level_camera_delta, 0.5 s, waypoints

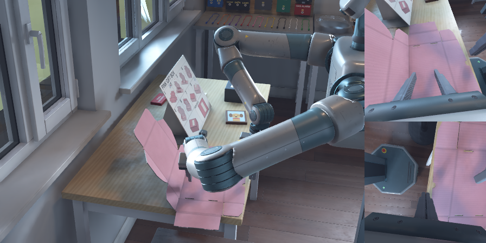R 269 974 1524, -5 100 1, -97 -5 25, 1. L 69 964 1486, 8 83 56, 99 -1 -14, 60. Base. Camera 1000, 0 44 90, 100 0 0

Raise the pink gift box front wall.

R500500499500500500499 L490528501499500501500 B500500500
